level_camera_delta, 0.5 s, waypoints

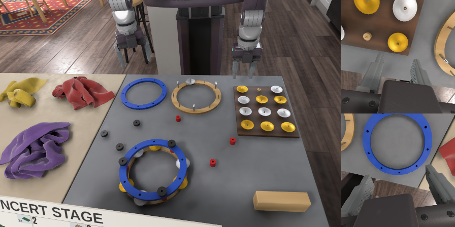R -181 441 734, 1 100 0, -95 1 -30, 94. L 226 518 692, -1 100 -1, -99 -1 13, 49. Base. Camera 592, -7 71 70, 99 10 0

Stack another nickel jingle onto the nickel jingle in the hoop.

R501500500500500500500 L624515462500500499500 B500500500
